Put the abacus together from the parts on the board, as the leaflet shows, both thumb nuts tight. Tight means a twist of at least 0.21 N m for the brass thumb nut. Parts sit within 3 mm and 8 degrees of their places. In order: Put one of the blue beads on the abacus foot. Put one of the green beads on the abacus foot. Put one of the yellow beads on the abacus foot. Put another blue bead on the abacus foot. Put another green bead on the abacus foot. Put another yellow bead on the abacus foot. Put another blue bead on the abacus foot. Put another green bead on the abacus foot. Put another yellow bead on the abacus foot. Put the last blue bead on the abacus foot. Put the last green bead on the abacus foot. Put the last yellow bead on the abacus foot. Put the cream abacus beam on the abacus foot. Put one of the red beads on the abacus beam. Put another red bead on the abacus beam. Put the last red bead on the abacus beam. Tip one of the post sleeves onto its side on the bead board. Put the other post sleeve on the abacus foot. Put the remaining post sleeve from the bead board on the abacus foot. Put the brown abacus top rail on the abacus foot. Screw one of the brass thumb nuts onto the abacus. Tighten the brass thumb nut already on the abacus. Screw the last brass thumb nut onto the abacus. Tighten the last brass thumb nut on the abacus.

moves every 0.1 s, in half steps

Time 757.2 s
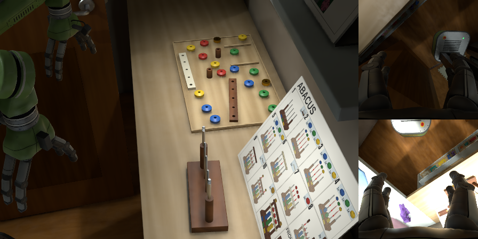C541 R424677411500600500551500586126t518426647i518574647m482574647r482426647e348630404 L415691533500600500448500414126t518574647i518426647m482426647r482574647e358642483

R496498499 L498498499t500499500i500501500m500501500r500499500
R484502498500502500500t500506500i500494500m500494500r500506500 L502496499500506500500t500494500i500506500m500506500r500494500
R464508494500504500500t500512500i500489500m500489500r500511500 L509494496500516500500t500488500i500512500m500512500r500488500
R447512489500508500500t500511500i500489500m500489500r500511500 L516492494500524500500t500489500i500512500m500512500r500488500
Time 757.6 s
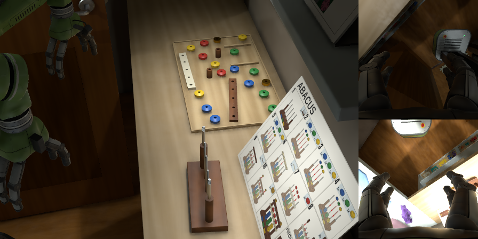C541 R420678410500600500553500585114t518435647i518565647m482565647r482435647e345631404 L417691532500600500442500418114t518565647i518435647m482435647r482565647e358642484

R433514487500510500500t500509499i500490499m500490499r500510499 L521490493500528500500t500491500i500511500m500511500r500489500
R423518485500510500500t500506500i500489500m500489500r500511500 L523488492501534498500t500494500i500511500m500511500r500489500
R413522484500512500500t500505500i500489500m500489500r500511500 L525488493499538498500t500495500i500511500m500511500r500489500
R409522483499514502500t500505500i500488500m500488500r500512500 L529486492498538499500t500495500i500511500m500511500r500489500
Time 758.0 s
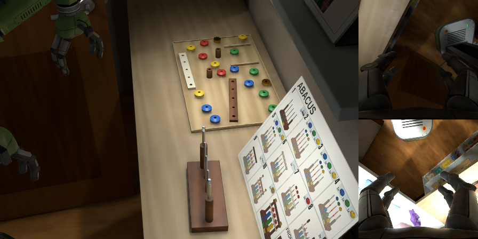C541 R404682407501600500560499580092t518444647i518552647m482552647r482448647e330636402 L423689531500600500424500435092t518556647i518449647m482449647r482551647e361642486

R409522483499514502500t500507500i500489500m500489500r500511500 L529486492500538500500t500493500i500511500m500511500r500489500
R409524483499512502500t500508500i500489500m500489500r500511500 L530486490500540500500t500492500i500511500m500511500r500489500
R407524482499512502500t500508500i500488500m500488500r500512500 L528486489500540500500t500491500i500512500m500512500r500488500
R407524482499512502500t500509500i500488500m500488500r500512500 L529484487501540498500t500491500i500512500m500512500r500488500
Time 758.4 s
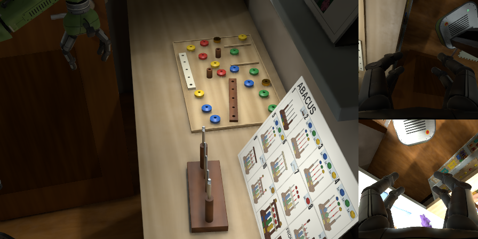C541 R385687403501600500567500574069t518453647i518538647m482538647r482462647e312639401 L429686529500600500409500459068t518546647i518462647m482462647r482538647e365641489

R407524482499514502500t500509500i500488500m500488500r500512500 L527484487501540498500t500491500i500512500m500512500r500488500
R409524483499514502500t500509500i500488500m500488500r500512500 L527486487500538500500t500492500i500512500m500512500r500488500
R409524483499514502500t500511500i500495500m500495500r500505500 L527486485500538500500t500489500i500506500m500506500r500494500
R409524483499512502500t500512500i500494500m500494500r500506500 L527484485500540500500t500488500i500506500m500506500r500494500
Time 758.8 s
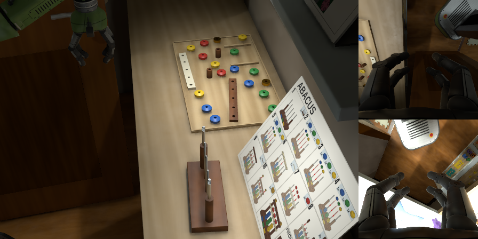C541 R367692399501600500574500567045t518466647i518527647m482527647r482473647e292641401 L435683526500600500401500487044t518534647i518474647m482474647r482526647e369641491

R407524482500512500500t500512500i500496500m500496500r500504500 L526484482498540499500t500488500
R407524482500514500500t500504499i500492498m500492498r500508498 L524484482498540499500t500496499i500509498m500509498r500491498
R409524483499514502500t500513496i500477492m500477492r500523492 L522484479501540498500t500487495i500522492m500522492r500478492e512486501
R411524483499512502500t500501500i500499500m500499500r500501500e454488514 L521484479501538498500t500496499i500504499m500504499r500496499e510484501
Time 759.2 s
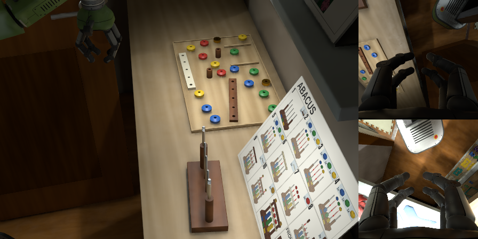C541 R348697396500600500580500560017t518479645i518512643m482512643r482488643e273638405 L440680522500600500401500516016t518521644i518488643m482488643r482512643e373639491

R411524483500512500500t500510498i500491497m500491497r500509497 L521484479500538500500t500499501i500493502m500493502r500507502e512484501
R419520483500512500500t500497502i500512504m500512504r500488504e452498536 L521484479500540500500e513484499
R435514488500510500500t500498501 L521482477500540500500
R453512489500506500500 L518484474500538500500
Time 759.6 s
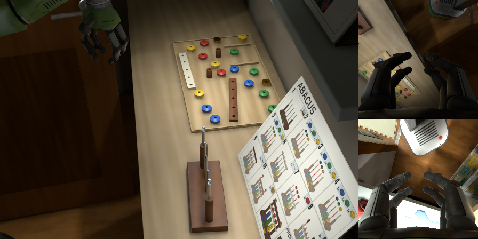C541 R333700393500600500584500554027t518478646i518521646m482521646r482479646e260636415 L445677518500600500410500543029t518523646i518478646m482478646r482522646e375636491

R467508493500504500500e491496533 L518482474500538500500e507484498
R483506495i500501500m500501500r500499500 L516484473500540500500
L514484473498540499500
L511484470498540499500
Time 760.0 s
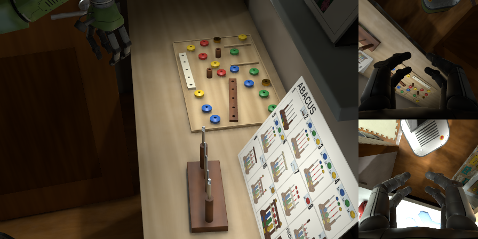C541 R330701392500600500585500553029t518477646i518523647m482523647r482477647e259635422 L448674512500600500425500567030t518523646i518477646m482477646r482523646e377633491

R498500499 L511482470500540500500
L508482471500540500500
L506482471500538500500
L505484468500538500500
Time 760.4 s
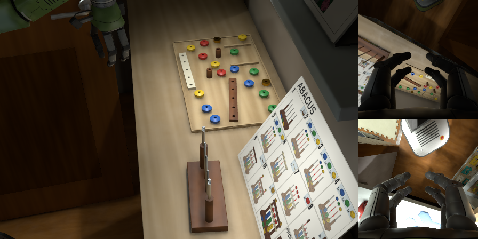C541 R329701392500600500585500553029t518477646i518523647m482523647r482477647e259635422 L450670506500600500447500585030t518523646i518477646m482477646r482523646e379632490

L503486468500540500500
L503484468500540500500
L502484470500540500500
L500484469498538499500
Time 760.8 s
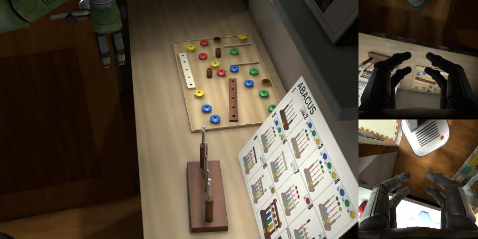C541 R329701392500600500585500553029t518477646i518523647m482523647r482477647e259635422 L451667500500600501474500597030t518523646i518477646m482477647r482523646e379631488

L499486468498538499500
L498486470500538500500
L498488470500536500500
L497488474500532500500
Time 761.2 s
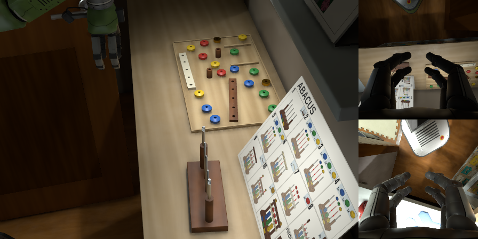C541 R329701392500600500585500553029t518477646i518523647m482523647r482477647e259635422 L450664493501600500500500600030t518523646i518477646m482477647r482523646e379629487

L496488476500528500500
L496492484499518502500
L498496493499508502500
hold
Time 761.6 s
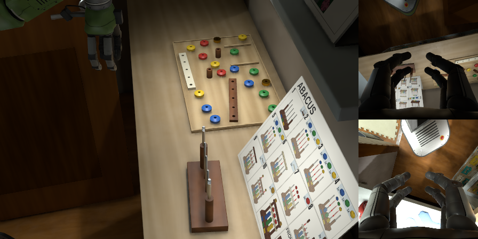C541 R329701392500600500585500553029t518477646i518523647m482523647r482477647e259635422 L450663491500600500511500599030t518523646i518477646m482477647r482523646e378628486

hold
L500500500
B501503501
B505509504
B511519509
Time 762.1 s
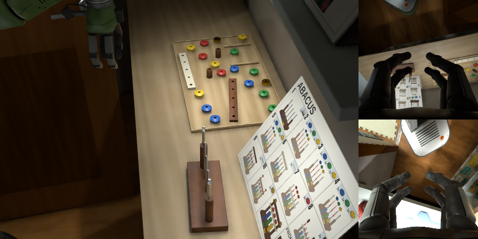C541 R331702393501600500585499553029t518477646i518523647m482523647r482477647e260635422 L451662492500600500511500599030t518523646i518477646m482477647r482523646e380628488

B516529514
B520539518
B524546521
B528552524
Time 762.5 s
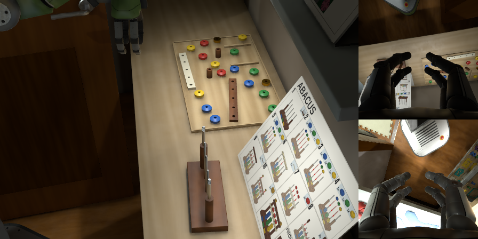C541 R351701404500600500581500558029t518477646i518523647m482523647r482477647e276635428 L465663510500600500505500600030t518523646i518477647m482477647r482523646e393628499

B531557526
B532561527
B532562528
B532562529
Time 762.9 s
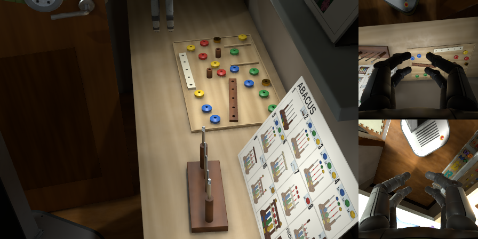C541 R379702422500600500577500564029t518477646i518523647m482523647r482477647e302635440 L485663537500600500497500600030t518523646i518477647m482477647r482523646e412628520

B531561528
B530558526
B528552524
B524545521
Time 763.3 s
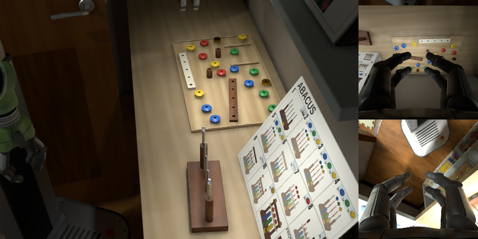C541 R404701441500600500572501570029t518477646i518523647m482523647r482477647e326635453 L501664564499600500490500599030t518523646i518477647m482477647r482523646e430628541

B520538518
B516530514
B511520509
B505510504
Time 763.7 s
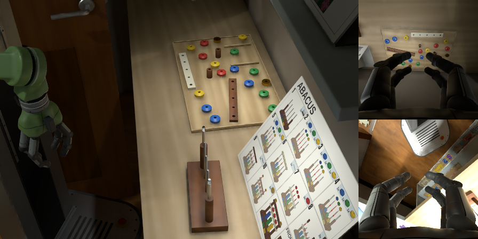C541 R415701451500600500569500572029t518477646i518523647m482523647r482477647e338635462 L508663577500600500486500599030t518523646i518477647m482477647r482523646e438628554

hold
hold
hold
hold
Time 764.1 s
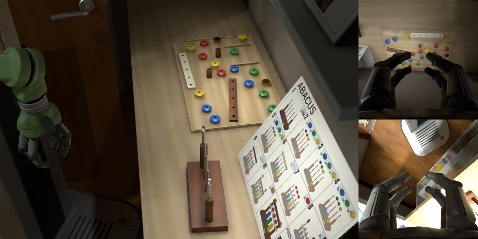C541 R414702450500600500569500572029t518477646i518523647m482523647r482477647e339635462 L506663576500600500486500599030t518523646i518477647m482477647r482523646e439628554

hold
hold
hold
hold
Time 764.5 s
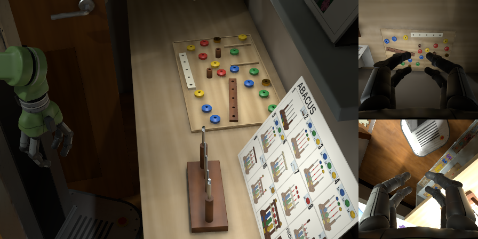C541 R415701451500600500569500572029t518477646i518523647m482523647r482477647e339635462 L507663577500600500486500599030t518523646i518477647m482477647r482523646e439628554

hold
hold
R498506499 L498504499
R500516500e500518500 L500516500e500518500
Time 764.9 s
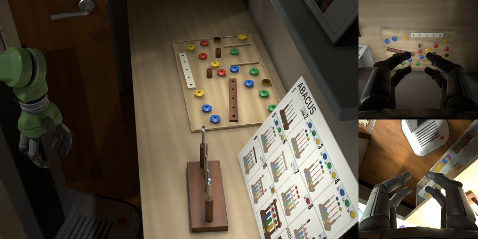C541 R415702451500600500569500572029t518477646i518523647m482523647r482477647e339635462 L507664576500600500486500599030t518523646i518477647m482477647r482523646e439628554

R500532500e500534500 L500532500e500532500
R500546500e500544500 L500548500e500546500
R500552500e500544500 L500552500e500550500
R498550499e500546500 L498550499e500550500
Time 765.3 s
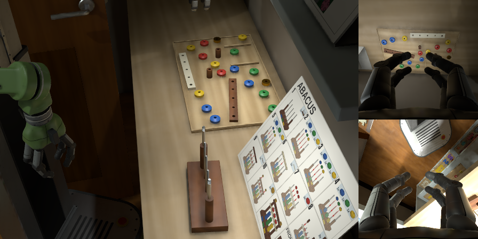C541 R415712451500600500569500572029t518477646i518523647m482523647r482477647e339643462 L507674576500600500486500599030t518523646i518477647m482477647r482523646e439637554

R498548499e500546500 L498546499e500548500
R498546499e500546500 L498546499e500546500
R500546500e500546500 L500546500e500546500
R500544500e500546500 L500544500e500544500
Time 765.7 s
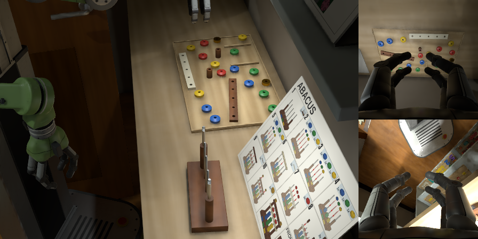C541 R415722451500600500569500572029t518477646i518523647m482523647r482477647e339653462 L507684576500600500486500599030t518523646i518477647m482477647r482523646e439647554

R500544500e500546500 L500542500e500544500
R498542499e500544500 L498540499e500544500
R498534499e500542500 L498534499e500538500
R500520500e500530500 L500520500e500522500
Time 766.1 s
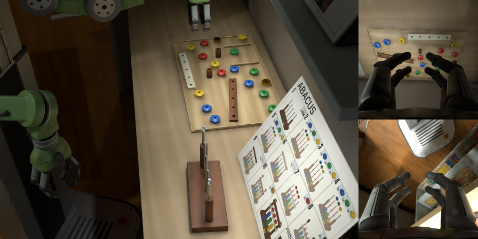C541 R415730451500600500569500572029t518477646i518523647m482523647r482477647e339662462 L507691576500600500486500599030t518523646i518477647m482477647r482523646e439656554

hold
hold
hold
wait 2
E492503
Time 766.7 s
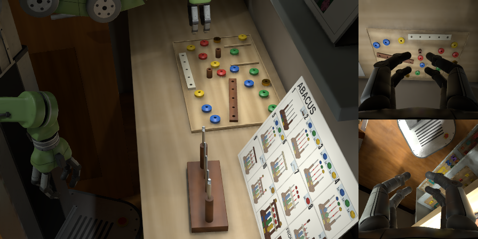C541 R415730451500600500569500572029t518477646i518523647m482523647r482477647e339664462 L507692576500600500486500599030t518523646i518477647m482477647r482523646e439657554

E469512
E441522
E421530
E423529
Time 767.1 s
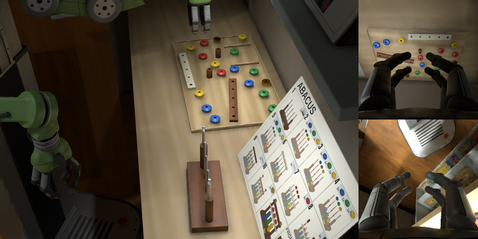C541 R415730451500600500569500572029t518477646i518523647m482523647r482477647e339664462 L507692576500600500486500599030t518523646i518477647m482477647r482523646e439657554

E447520
hold
hold
hold
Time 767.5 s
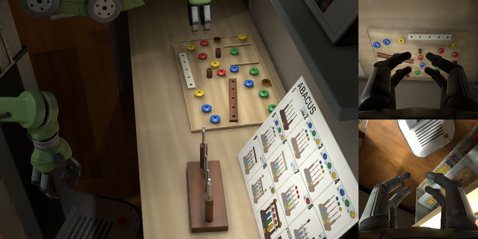C541 R415730451500600500569500572029t518477646i518523647m482523647r482477647e339664462 L507692576500600500486500599030t518523646i518477647m482477647r482523646e439657554

hold
hold
hold
L501516480500512500500t500503500i500497500m500497500r500503500
L502534460500524500500
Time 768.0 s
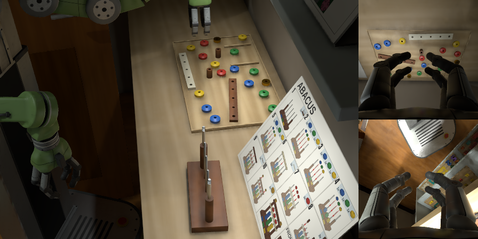C541 R415730451500600500569500572029t518477646i518523647m482523647r482477647e339664462 L507694574500600500492500600033t518525647i518476647m482476647r482524647e439658554

L505554440500538500500t500502500e486534484
L508564426500548500500e482530483
L509572418500552500500
L509572416500554500500
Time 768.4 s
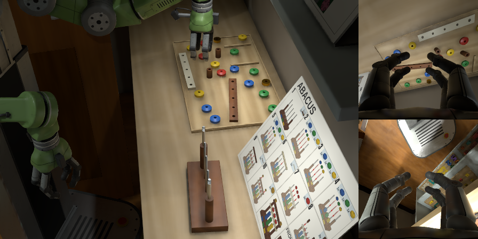C541 R415730451500600500569500572029t518477646i518523647m482523647r482477647e339665462 L509707559499600501525500597035t518526647i518474647m482474647r482526647e436665551

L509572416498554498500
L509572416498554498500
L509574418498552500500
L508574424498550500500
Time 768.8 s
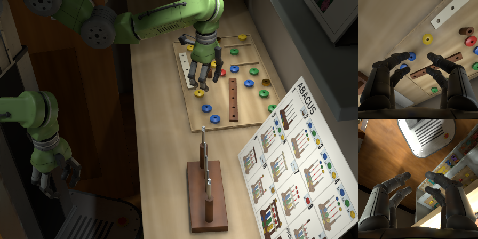C541 R415730451500600500569500572029t518477646i518523647m482523647r482477647e339665462 L511723541499600500560500580035t518526647i518474647m482474647r482526647e436674548

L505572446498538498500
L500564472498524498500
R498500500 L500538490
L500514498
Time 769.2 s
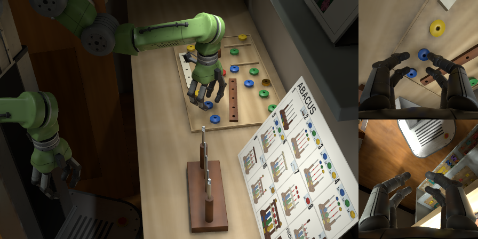C541 R415730451500600500569500572029t518477646i518523647m482523647r482477647e339665462 L512733536500600500571500570035t518526647i518474647m482474647r482526647e436679546

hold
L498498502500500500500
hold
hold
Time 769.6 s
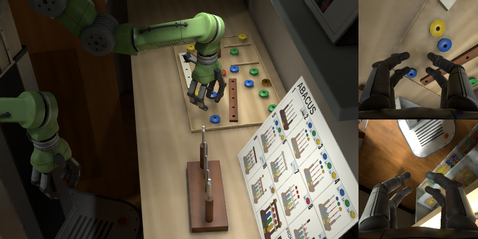C541 R415730451500600500569500572029t518477646i518523647m482523647r482477647e339665462 L512733536500600500571500570035t518526647i518474647m482474647r482526647e436679546

L500500500
hold
hold
hold
L504500515500488500500
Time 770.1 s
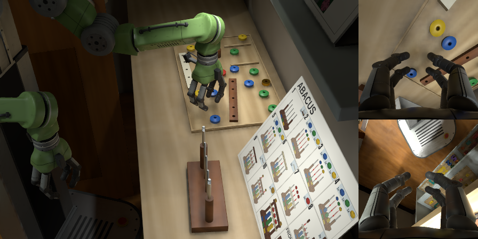C541 R415730451500600500569500572029t518477646i518523647m482523647r482477647e339665462 L512734536500600500571500571035t518526647i518474647m482474647r482526647e436679546

L507500530500474500500
L511498544500460500500
L514498553500450500500
L517500557500446498500
